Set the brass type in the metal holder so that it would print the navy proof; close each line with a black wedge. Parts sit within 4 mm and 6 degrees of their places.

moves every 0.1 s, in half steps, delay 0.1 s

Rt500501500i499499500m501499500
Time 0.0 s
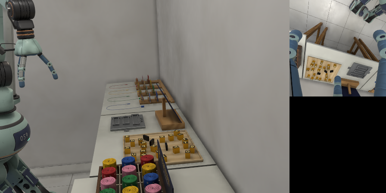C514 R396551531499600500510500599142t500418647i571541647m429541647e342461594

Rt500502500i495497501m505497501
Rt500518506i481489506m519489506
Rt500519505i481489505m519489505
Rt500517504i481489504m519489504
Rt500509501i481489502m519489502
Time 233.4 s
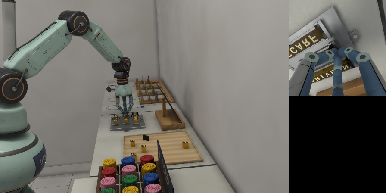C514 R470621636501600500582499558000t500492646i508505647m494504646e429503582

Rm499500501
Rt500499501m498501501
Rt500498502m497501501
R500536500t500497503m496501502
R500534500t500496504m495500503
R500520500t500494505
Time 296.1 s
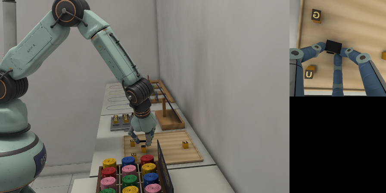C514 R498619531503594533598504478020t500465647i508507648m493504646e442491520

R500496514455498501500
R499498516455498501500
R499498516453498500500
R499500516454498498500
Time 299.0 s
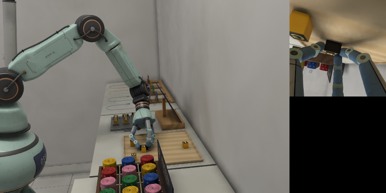C514 R498624536507571430598482492027t500456647i510508648m493504646e449509558

Ri506503500
Rt500501500i501499500
Rt500507500
Rt500508500i498497499
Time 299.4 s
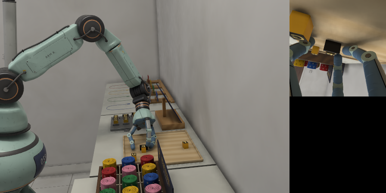C514 R498625536507571430598482492036t500447646i514509648m493504646e449509558

Rt500505500
hold
hold
R502498500
R506496503
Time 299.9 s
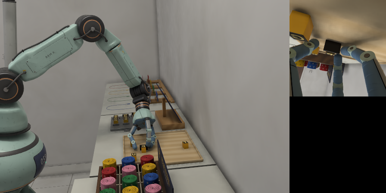C514 R498624536507571430598482492033t500451646i513508647m493504646e449509557

R505492507
R502490511
R500486512504500501500
R500484510508500501500
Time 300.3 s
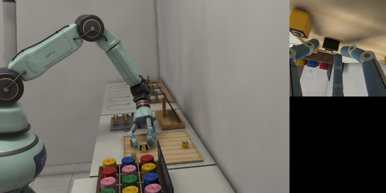C514 R499622538507572431598482492033t500451646i513508647m493504646e448507558

R500484502520500503500
R499488492534500504500
R503488484546500506500
R503488482556498507500
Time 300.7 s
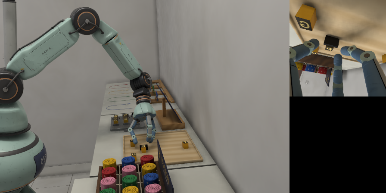C514 R499620537504588453599489488032t500451646i513508647m493504646e445498550

R503492482560498506500
R503496484558498506500
R505502485550498504500
R504504487540498503500
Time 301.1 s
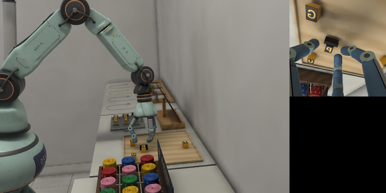C514 R499619535501599487599497487032t500451646i513508647m493504646e442491536

R503504492526498502500
R502502498514500502500
R500502500506500501500
hold
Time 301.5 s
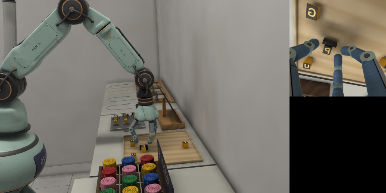C514 R500620534500600500599500487032t500451646i513508647m493504646e443491531

hold
hold
Rt500502500i494496500m492504500
hold
Rm492504500
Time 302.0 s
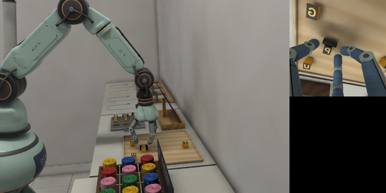C514 R500620534500600500599500487032t500452647i510505647m489507646e443491531

Rm491505500
hold
Ri499500500
Rm498501501
